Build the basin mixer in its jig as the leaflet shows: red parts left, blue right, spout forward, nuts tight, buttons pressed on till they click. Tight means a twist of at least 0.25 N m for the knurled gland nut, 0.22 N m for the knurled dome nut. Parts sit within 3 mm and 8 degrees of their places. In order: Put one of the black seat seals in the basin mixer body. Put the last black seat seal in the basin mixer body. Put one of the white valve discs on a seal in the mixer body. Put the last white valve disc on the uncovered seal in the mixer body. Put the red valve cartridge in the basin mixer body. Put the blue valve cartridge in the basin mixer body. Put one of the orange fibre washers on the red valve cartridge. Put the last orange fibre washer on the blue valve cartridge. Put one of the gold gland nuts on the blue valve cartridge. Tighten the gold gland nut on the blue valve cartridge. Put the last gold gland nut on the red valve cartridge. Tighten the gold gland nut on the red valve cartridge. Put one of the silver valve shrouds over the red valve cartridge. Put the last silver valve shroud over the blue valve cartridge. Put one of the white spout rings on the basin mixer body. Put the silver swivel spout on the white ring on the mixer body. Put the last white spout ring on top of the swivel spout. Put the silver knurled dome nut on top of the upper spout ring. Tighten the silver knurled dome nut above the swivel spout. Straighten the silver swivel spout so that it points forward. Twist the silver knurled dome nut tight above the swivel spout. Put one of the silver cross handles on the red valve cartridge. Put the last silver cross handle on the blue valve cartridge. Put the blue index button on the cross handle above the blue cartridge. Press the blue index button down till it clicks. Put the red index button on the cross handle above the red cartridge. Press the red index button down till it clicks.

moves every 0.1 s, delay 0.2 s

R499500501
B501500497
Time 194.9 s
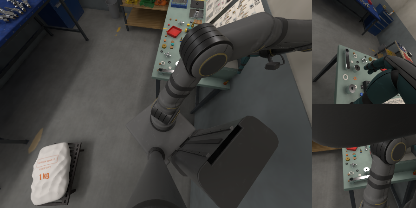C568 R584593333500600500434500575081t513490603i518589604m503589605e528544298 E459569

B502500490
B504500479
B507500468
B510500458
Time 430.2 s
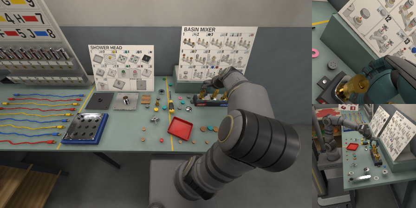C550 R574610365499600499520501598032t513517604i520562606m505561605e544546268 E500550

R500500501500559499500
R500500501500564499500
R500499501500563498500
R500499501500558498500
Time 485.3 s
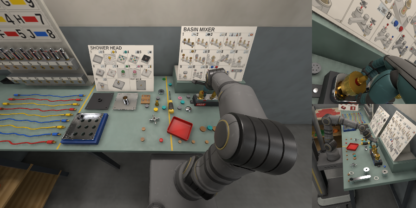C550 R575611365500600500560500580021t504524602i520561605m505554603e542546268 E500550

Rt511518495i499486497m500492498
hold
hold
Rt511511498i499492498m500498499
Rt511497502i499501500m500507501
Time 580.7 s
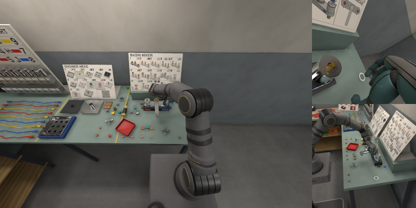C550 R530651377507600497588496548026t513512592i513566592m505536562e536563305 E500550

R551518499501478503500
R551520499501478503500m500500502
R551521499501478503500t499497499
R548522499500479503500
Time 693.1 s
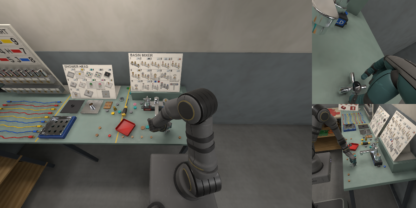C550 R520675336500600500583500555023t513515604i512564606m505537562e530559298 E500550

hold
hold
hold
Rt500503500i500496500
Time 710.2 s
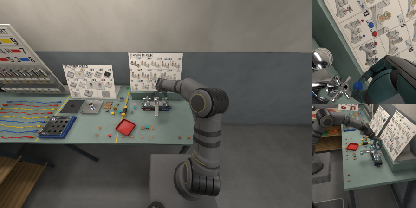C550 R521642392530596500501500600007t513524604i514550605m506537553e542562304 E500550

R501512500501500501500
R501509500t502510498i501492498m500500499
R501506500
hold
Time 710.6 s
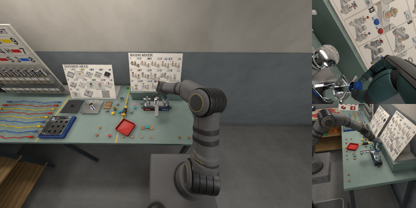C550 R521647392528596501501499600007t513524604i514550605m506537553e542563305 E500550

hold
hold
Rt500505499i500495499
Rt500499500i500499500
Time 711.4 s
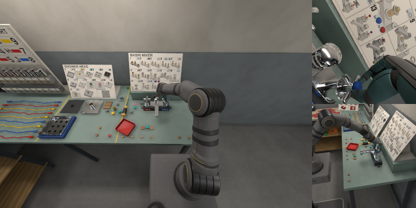C550 R521649392528596501501499600010t514523604i513553606m506537552e542563305 E500550

Rt500497500i500503500
Rt500499500i500504500m500499503
Rm500500505
Rt499500500m499500506
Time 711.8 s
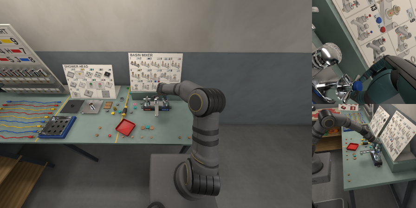C550 R521649392528596501501499600014t514520604i513556606m506537553e542563305 E500550

R501497500500500502500m499500505
R501492500500500506500i499501500m500500505
R502489501500500510500m500499503
R503487502500500512500m500500502
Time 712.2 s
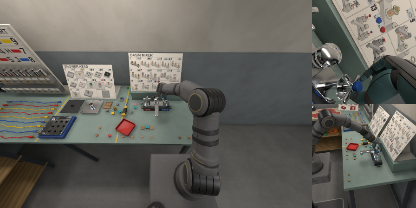C550 R521648392527596501501499600015t513520604i513558606m505537559e542563305 E500550

R503488505500500512500
R503491509499500512500
R503496511499500512500
R503500510499500513500
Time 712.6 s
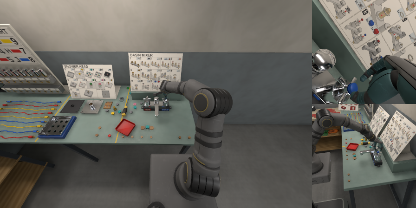C550 R521644393513599501501499600015t513520604i513559606m505536562e546561303 E500550

R502502508500500511500
R502505504
R501506502
R500507500
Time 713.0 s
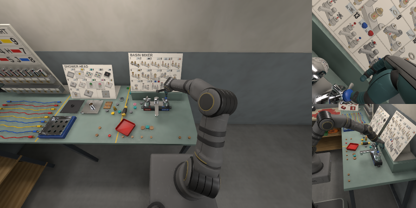C550 R521645396501600500501500600015t513520604i513559606m505536562e551563305 E500550

R500507500
R500506500
R501506500
hold
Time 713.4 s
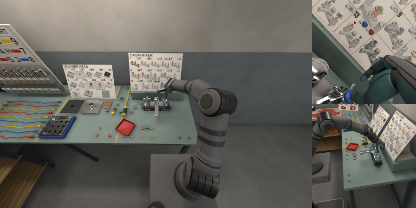C550 R521646396500600500501500600015t512520604i513559606m505536562e550564305 E500550

hold
R501500501e504501500
R501494501
R501485501
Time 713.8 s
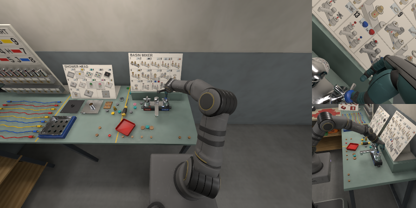C550 R521646396500600500501500600015t512520604i513559606m505536562e551564306 E500550

R501475500
R500471500
R500473500
R501481500
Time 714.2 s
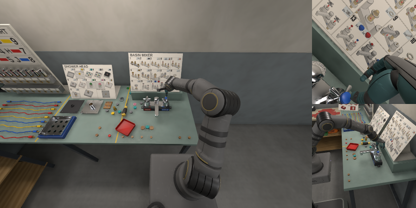C550 R521640396500600500501500600015t513520604i513559606m505536562e552562303 E500550

hold
R501496500
hold
hold
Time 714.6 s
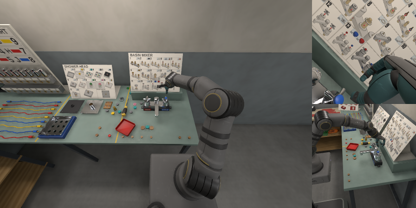C550 R521635396500600500501500600015t513520604i513559606m505536562e552561302 E500550

hold
R492498495t500497500i500502500
R483497488
R467500478t500498500
R455504469
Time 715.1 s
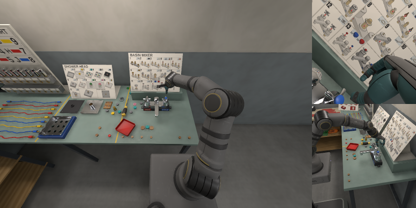C550 R519635395500600500501500600018t512518604i513560606m505536562e551561301 E500550

R446508464
R443510461
R442512460e476495494
R441513460
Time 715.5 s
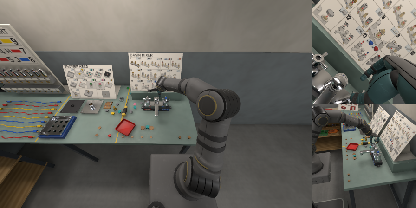C550 R503637384500600500501500600018t512518604i513561606m505537562e543557297 E500550

R441514460
R441515460
R442516460
R442516461
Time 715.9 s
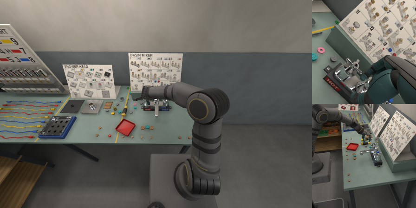C550 R483642370500600500501500600018t512518604i513561606m505537562e535557296 E500550

R442516461
R442516461
R442517460e468518509
R442517460
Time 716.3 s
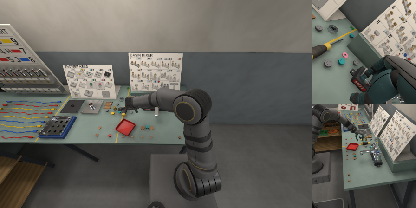C550 R464647357500600500501500600018t512518604i513561606m505537562e525560298 E500550

R443518461
R443518461
R443520461
R443520461
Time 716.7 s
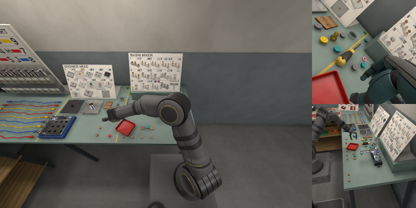C550 R442654342500600500501500600018t512518604i513561606m505537562e513567300 E500550

R446521463
R451520466
R462519473
R473517481
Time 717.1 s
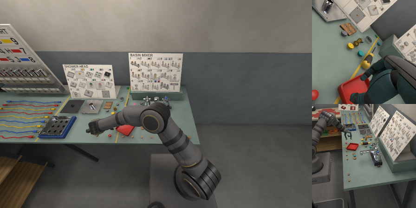C550 R426660331501600500501500600018t512518604i513561606m505537562e499578298 E500550

R485511490
hold
R499501499
hold
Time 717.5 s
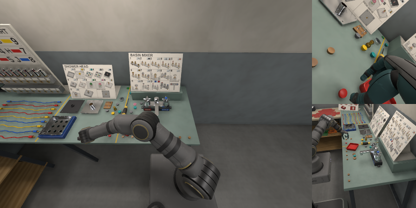C550 R419665326500600500501500600018t512518604i513561606m505537562e493585295 E500550

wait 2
R501510500
R502520499
R502529499e494517504
R502530499
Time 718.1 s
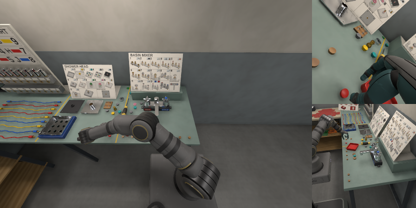C550 R419666326500600500501500600018t512518604i513561606m505537562e492586295 E500550

R501526500
R501520500
R501512500
hold
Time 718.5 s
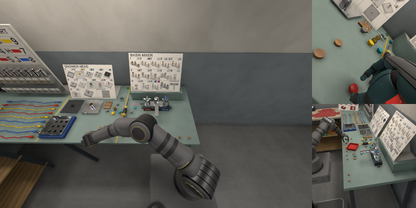C550 R419676326500600500501500600018t512518604i513561606m505537562e490591296 E500550

R501501501
hold
hold
Rt500505500i500494500
hold
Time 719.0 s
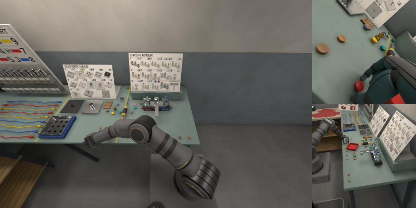C550 R419678326500600500501500600018t512518604i513561606m505537562e490592296 E500550

Rt500505500i500494500
Rt500504500i500493500
Rt500504500i500494500
Rt500504500i501493500
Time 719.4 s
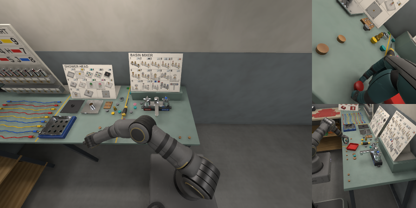C550 R419678326500600500501500600009t513524605i513553606m505537562e490592296 E500550

Rt500502499i501496498
Rt501506498i502492497m500500499
Rt501511497i502489496m500500497
Rt501512497
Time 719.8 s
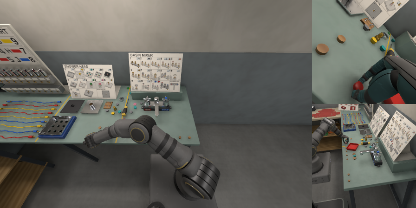C550 R419678326500600500501500600008t513523604i513551605m505537562e490592296 E500550

Rm500500497
Rm500500497
R501497500
R501493500m500500497
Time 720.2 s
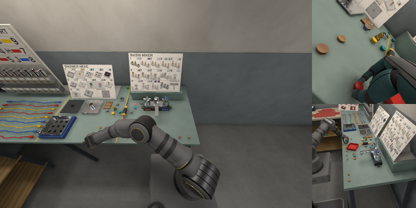C550 R419678326500600500501500600007t513524604i514551606m505537558e490592296 E500550

R501489500
R501487500
R501485501t502511497m500500498
R501482501
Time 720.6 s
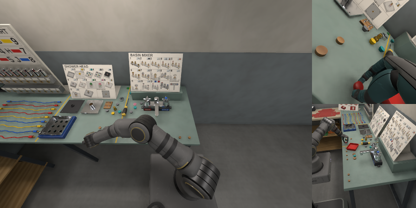C550 R419675326500600500501500600007t513524604i514551606m505537555e490590296 E500550

R501483501
Rm500501499
hold
R501498500
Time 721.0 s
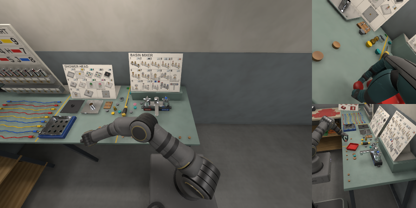C550 R419670326500600500501500600007t513524604i514551606m505537554e492587296 E500550

hold
hold
R506493506
R513486513
R524479524
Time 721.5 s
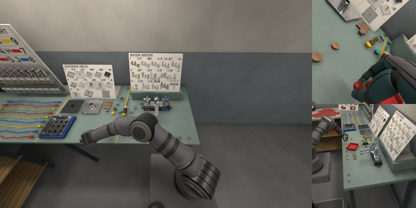C550 R419670326500600500501500600007t513524604i514551606m505538553e492587296 E500550

R534475534
R542474541
R545475545
R547476546e537476513
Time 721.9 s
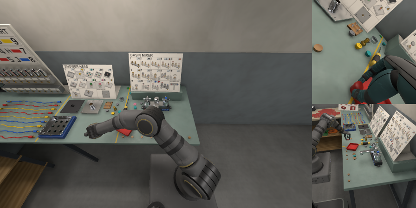C550 R429662336500600500501500600007t513524604i514551606m505538553e500578299 E500550

R547477546
R547477546
R547478546
R548479547500500499500
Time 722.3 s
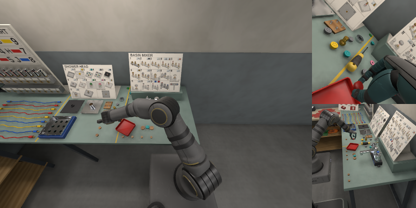C550 R444655351500600500501500600007t513525604i514551606m505538553e512571303 E500550

R548480547
R548480547
R548481547
R548482548
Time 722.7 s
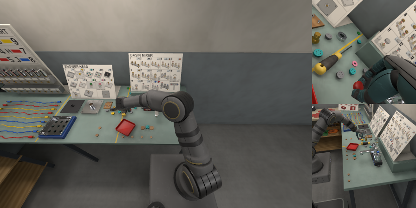C550 R459648367501600500501500600007t513525604i514551606m505538553e522567305 E500550

R548483547e527501509
R546485545
R542489541501500500500
R533495532
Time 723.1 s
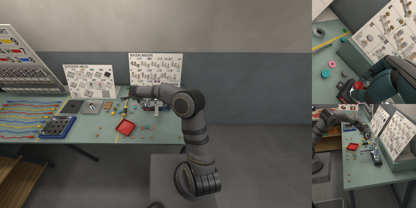C550 R474643382501600500501500600007t513525604i514551606m505538553e531566307 E500550

R524500523
R513501513
R507501506
hold
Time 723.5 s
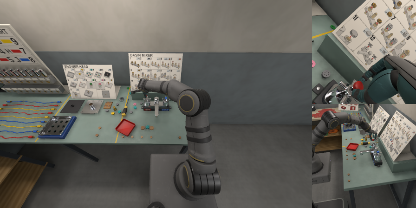C550 R483642391501600501501499600007t513525604i514551606m505538553e535568310 E500550

hold
hold
R501506500499500500500
R501512501
R501516501498500499500
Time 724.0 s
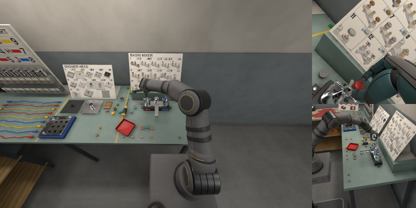C550 R484642392501600501501499600007t513525604i514551606m505538553e535568310 E500550

R501515501
R501512500
R501508500
R501504500
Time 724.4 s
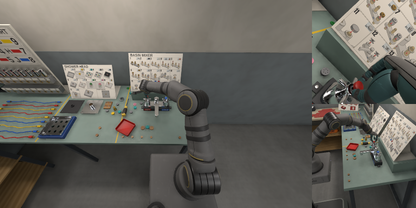C550 R484647392502600499501501600007t513525604i514551606m505538553e534571312 E500550

hold
hold
R501500500
hold
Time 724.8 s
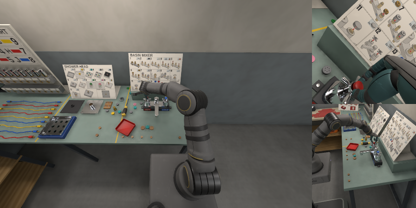C550 R484649392502600499501501600007t513525604i514551606m505538553e534571312 E500550

hold
Rt501506499i500495499
Rt499500500i500499500
Rt500499500i500501500
Rt500498500i500501500
Rt500498500i500502500
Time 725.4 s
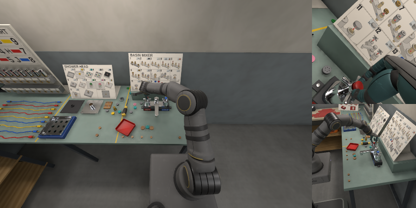C550 R484649392502600499501501600009t513524605i513552606m505538553e534571312 E500550

Rt500497500i500503500
Rt500496500i500506500m500499503
Rt500498500i500505499
Rm500499506
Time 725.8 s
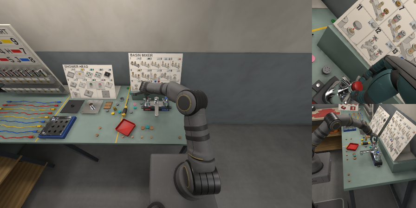C550 R484649392502600499501501600013t513521605i513555606m505538553e534571312 E500550

Rt500501500m500499506
R501497500i499500500m500500505
R501494500
R501490500501500501500
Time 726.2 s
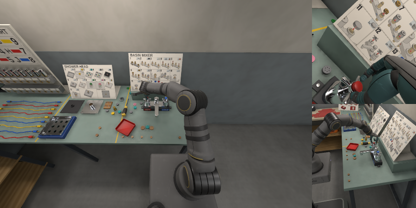C550 R484649392502600499501501600015t513520605i513559605m505536560e534571312 E500550

R501488502m500500501
R501489505
R501492509500500501500
R500496510
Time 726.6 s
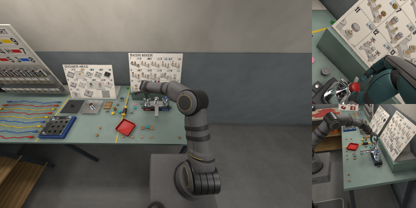C550 R484646392501600500501500600015t513520605i513559605m505536562e534570311 E500550

R500500510
R500503508
R501505505
R501506502
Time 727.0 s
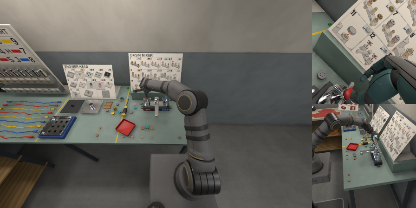C550 R484644396500600499501501600015t513520605i513559605m505536562e534572313 E500550

R501506500
R501507500
R501506500t499500500
R501506500
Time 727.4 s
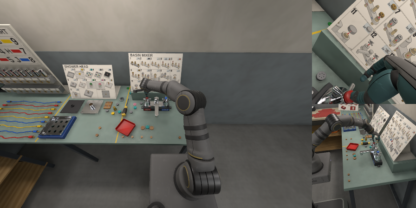C550 R484646396500600500501500600015t513520605i513559605m505536562e534573313 E500550

hold
hold
R501501501
R501494501t499499500
R501485501
